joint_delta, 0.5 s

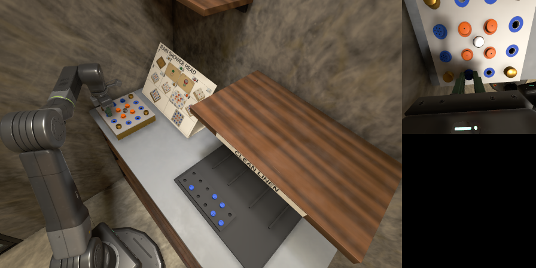R joints -51 42 55 0 83 60, 488 432 66, 0 0 -100, -16 -99 0, 19. Torso joints 290. Base. Camera 216 -278 803, 52 32 -79, 63 -77 10

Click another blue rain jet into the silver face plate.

R499505512500483501481 B500500500
